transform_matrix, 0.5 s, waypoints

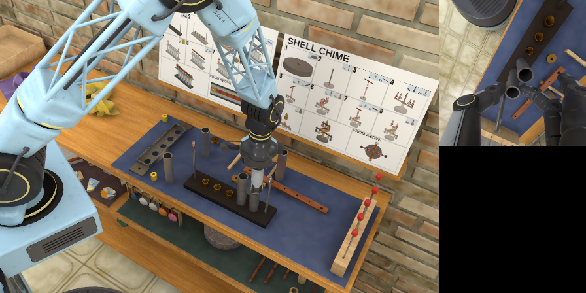R 635 -100 147, -1 -3 -100, 61 79 -3, 24, tips 0 -25 175, 30 97 176, 0 22 177, -30 99 175. Camera 79 -702 1078, 42 58 -70, 82 -57 1
matrix: -0.791 0.611 -0.014 0.635 0.611 0.791 -0.029 -0.100 -0.006 -0.032 -0.999 0.147; gripper: 0.024; thumb: 0.000 -0.025 0.175; index: 0.030 0.097 0.176; middle: 0.000 0.022 0.177; ring: -0.030 0.099 0.175

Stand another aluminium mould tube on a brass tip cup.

matrix: -0.791 0.611 -0.018 0.635 0.612 0.790 -0.033 -0.100 -0.006 -0.037 -0.999 0.147; gripper: 0.026; thumb: 0.000 -0.026 0.175; index: 0.030 0.098 0.175; middle: 0.000 0.024 0.177
